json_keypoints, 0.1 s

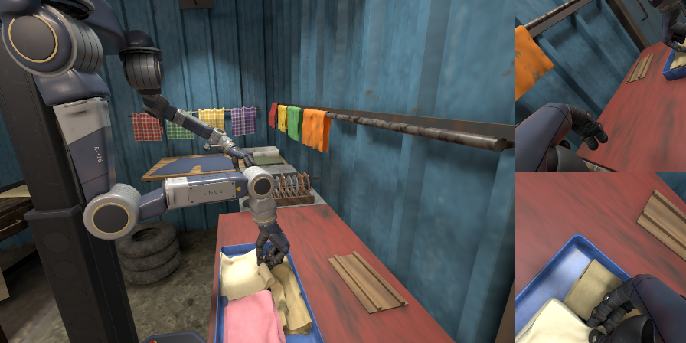R 408 -125 863, -47 -1 -88, 88 5 -47, 0, tips 16 44 122, 24 55 125, 5 53 123, -10 43 56, -22 42 51. L 403 316 972, 27 -27 -93, -66 65 -38, 45, tips 15 -17 124, 24 -77 125, 6 -77 125, -10 -40 66, -21 -39 60. Base. Camera 359 -689 1290, 8 95 -29, 99 -10 -5
{"right": {"points": [465.0, -124.0, 968.5, 399.6, -125.6, 867.4, 417.2, -124.6, 857.9], "thumb": [15.6, 43.6, 122.3], "index": [23.7, 54.9, 124.9], "middle": [5.0, 53.0, 123.2], "ring": [-9.8, 43.0, 56.4], "little": [-22.0, 41.6, 50.8]}, "left": {"points": [370.7, 347.9, 1083.5, 381.0, 337.2, 960.1, 424.1, 295.0, 984.5], "thumb": [15.3, -16.9, 124.1], "index": [23.5, -77.0, 125.0], "middle": [6.3, -76.8, 125.2], "ring": [-9.8, -40.3, 66.2], "little": [-21.1, -38.8, 59.9]}, "base": [0.0, 0.0, 0.000]}

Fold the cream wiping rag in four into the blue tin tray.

{"right": {"points": [473.3, -123.5, 971.3, 408.0, -125.5, 870.1, 425.6, -124.7, 860.7], "thumb": [18.3, 65.2, 111.7], "index": [21.0, 42.6, 119.9], "middle": [5.4, 44.9, 118.6], "ring": [-9.8, 43.1, 56.3], "little": [-21.6, 41.9, 51.1]}, "left": {"points": [370.7, 348.0, 1083.5, 381.0, 337.3, 960.0, 424.2, 295.0, 984.5], "thumb": [15.4, -16.7, 124.1], "index": [23.5, -76.3, 125.0], "middle": [6.3, -76.9, 125.1], "ring": [-9.9, -40.1, 65.4], "little": [-20.9, -38.7, 59.9]}, "base": [0.1, 0.0, 0.000]}
